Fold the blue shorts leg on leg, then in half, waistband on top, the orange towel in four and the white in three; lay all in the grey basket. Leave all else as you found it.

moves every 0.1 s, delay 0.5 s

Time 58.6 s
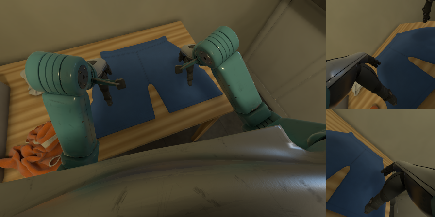C565 R520608339500600500480500598096t515488623i521606624m504606625e572601278 L455597314500600500520500402096t515512623i521394624m504394625e444605248 E488565

hold
E509498
E533493
E566487
E599480
E623475
E634473
E631474
E612477
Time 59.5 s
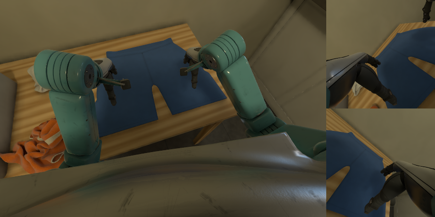C564 R528609337500600500488500599096t515488623i521606624m504606625e575602272 L461598317500600500512500401096t515512623i521394624m504394625e445606252 E493565

E581484
hold
hold
hold
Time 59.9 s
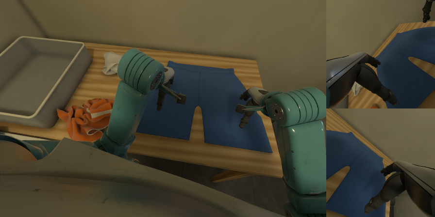C558 R575610307500600500539500592096t515488623i521606624m504606625e584603227 L507599322500600500461500408096t515512623i521394624m504394625e461607274 E523559

hold
hold
hold
hold
